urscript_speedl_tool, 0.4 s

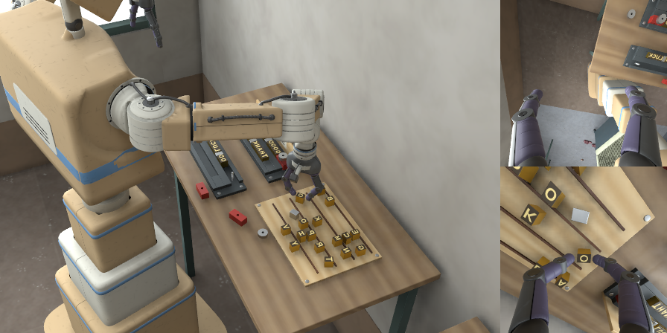R 138 1210 1200, 0 100 0, -90 0 43, 28, tips 0 -23 146, 0 22 147. L -312 963 1632, 0 100 0, 63 0 -78, 126, tips 0 75 146, 0 -74 147. Base. Camera 1239, 0 68 73, 100 0 0

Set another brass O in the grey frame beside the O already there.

speedl(in_tool([0.001, 0.000, 0.007, 0.00, 0.00, 0.00]), a=5) # right
rq_move(203) # right
set_thumb([0.000, 0.007, 0.000]) # right
set_index([0.000, -0.006, 0.000]) # right
speedl(in_tool([0.000, 0.000, 0.000, 0.00, 0.00, 0.00]), a=5) # left
rq_move(0) # left
set_thumb([0.000, 0.000, 0.000]) # left
set_index([0.000, 0.000, 0.000]) # left
set_base([0.000, 0.000, 0.000])
